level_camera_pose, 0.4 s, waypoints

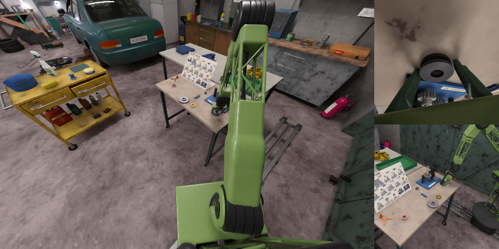R 265 782 810, 4 93 37, -99 0 11, 76. Base. Camera 793, 0 76 65, 100 0 0
R566696452504593537401500511076 B500500500

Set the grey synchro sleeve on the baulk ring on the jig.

R566696452504593537401500511055
